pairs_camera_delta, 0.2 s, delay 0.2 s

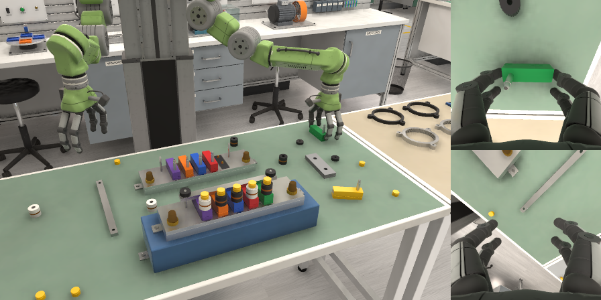R -376 -34 1046, -2 85 52, -33 49 -81, 93, tips 18 -55 146, 18 55 146, -18 54 146, -18 -54 147. L 351 -72 1382, 0 85 52, -38 -48 79, 76, tips 19 48 146, 18 -44 147, -18 -54 147, -18 54 147. Base. Camera 680, 0 -85 -52

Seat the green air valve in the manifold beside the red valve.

R: position x=+0 y=+0 z=+0 rotation rx=+0.0 ry=+0.0 rz=-0.1 grip=-1 thumb thumb_x=+0 thumb_y=+0 thumb_z=+0 index index_x=+0 index_y=+0 index_z=+0 middle middle_x=+0 middle_y=+0 middle_z=+0 ring ring_x=+0 ring_y=+0 ring_z=+0 | L: position x=+0 y=+0 z=+0 grip=-16 thumb thumb_x=+0 thumb_y=-11 thumb_z=+0 index index_x=+0 index_y=+12 index_z=-1 middle middle_x=+0 middle_y=+0 middle_z=+0 ring ring_x=+0 ring_y=+0 ring_z=+0 | base forward=+0 left=+0 turn_left=+0.0
